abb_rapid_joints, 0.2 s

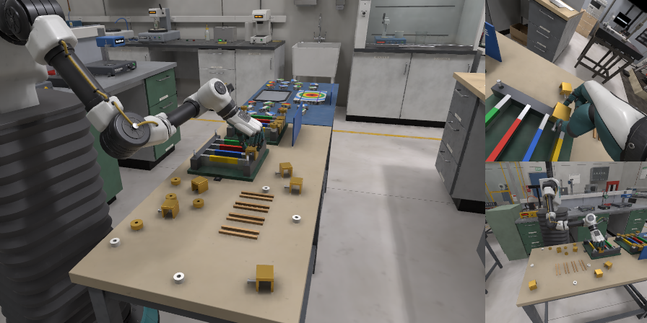R joints 1 37 96 1 -79 84, 427 -522 942, 19 4 -98, 26 -97 1, 18, tips 15 23 124, 15 68 126, 6 45 63, -10 43 56, -22 42 50. Torso joints 459. Base. Camera -467 -1042 1381, 77 48 -43, 52 -85 -1
MoveAbsJ [1.1,36.9,96.3,1.5,-79.3,84.0], vmax, fine, tool0;
g_MoveTo 18.2;
Set_thumb [15.2,22.9,124.3];
Set_index [15.2,67.6,125.5];
Set_middle [6.4,44.7,62.8];
Set_ring [-9.9,43.0,55.8];
Set_little [-21.8,41.6,50.5];
Set_torso [459.0];
Set_base [0.0,0.0,0.0];

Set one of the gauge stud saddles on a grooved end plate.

MoveAbsJ [0.7,36.9,96.4,1.2,-78.9,84.3], vmax, fine, tool0;
g_MoveTo 2.8;
Set_thumb [16.2,37.6,120.4];
Set_index [17.2,52.8,121.6];
Set_middle [6.4,44.7,62.7];
Set_ring [-10.0,43.2,55.7];
Set_little [-21.3,41.2,50.8];
